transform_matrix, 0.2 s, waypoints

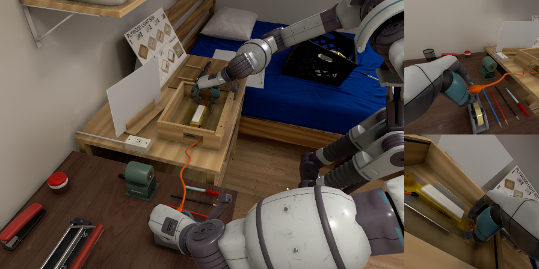R 649 32 42, 14 -16 -98, 99 8 12, 36, tips 22 30 153, 33 86 155, 9 87 154. L 543 663 92, 7 -53 -84, -100 -4 -6, 10, tips 22 -35 153, 24 -75 155, 9 -56 78. Base. Camera 379 1039 764, 20 -72 -66, -95 -30 4
right matrix: -0.054 0.989 0.136 0.649 0.984 0.076 -0.164 0.032 -0.172 0.125 -0.977 0.042; gripper: 0.036; thumb: 0.022 0.030 0.153; index: 0.033 0.086 0.155; middle: 0.009 0.087 0.154
left matrix: 0.000 -0.997 0.071 0.543 -0.846 -0.038 -0.531 0.663 0.532 -0.060 -0.844 0.092; gripper: 0.010; thumb: 0.022 -0.035 0.153; index: 0.024 -0.075 0.155; middle: 0.009 -0.056 0.078
base: 0.000 0.000 0.000

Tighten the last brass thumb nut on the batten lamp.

right matrix: -0.054 0.989 0.135 0.649 0.984 0.076 -0.164 0.031 -0.173 0.124 -0.977 0.042; index: 0.033 0.085 0.155
left matrix: 0.001 -0.997 0.073 0.542 -0.848 -0.040 -0.529 0.662 0.530 -0.061 -0.846 0.092; gripper: 0.000; thumb: 0.024 -0.058 0.146; index: 0.028 -0.053 0.147; middle: 0.009 -0.055 0.079
